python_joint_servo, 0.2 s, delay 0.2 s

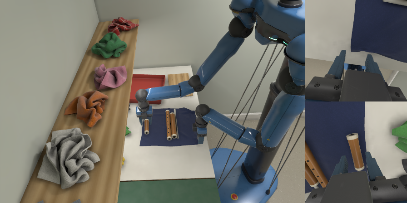R joints -3 29 66 0 -95 -79, 607 -191 818, 0 0 -100, 99 -15 0, 45. L joints -44 -4 107 0 -103 34, 314 -14 801, 0 0 -100, -17 -98 0, 50. Torso joints 689. Base. Camera 630 750 1855, -6 -73 -68, -98 16 -8
right.servo_j([-0.046, 0.505, 1.147, 0.001, -1.652, -1.375])
right.gripper.move(0.045)
left.servo_j([-0.776, -0.074, 1.873, 0.000, -1.799, 0.601])
left.gripper.move(0.050)
torso.move(0.689)
base.move(0.000, 0.000, 0.000)

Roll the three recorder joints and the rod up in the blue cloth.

right.servo_j([-0.047, 0.506, 1.128, 0.001, -1.634, -1.373])
